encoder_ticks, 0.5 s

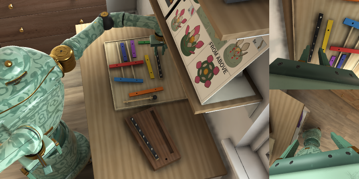R joints 134 38 -87 112 -103 125 -146, 417 -140 291, 0 0 -100, 0 -100 0, 110. L joints 101 98 -84 75 127 -114 -33, 344 696 107, 1 0 -100, -73 -68 -1, 30. Torso joints 217. Base. Camera 867 -207 1206, -35 46 -82, 79 61 0
3578,2476,1057,3317,878,3472,381,110,3195,3164,1094,2896,3496,756,1669,30,217,0,0,2048

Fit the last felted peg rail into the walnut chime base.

3578,2476,1057,3317,878,3473,381,110,3188,3165,1079,2887,3484,787,1641,30,217,0,0,2048
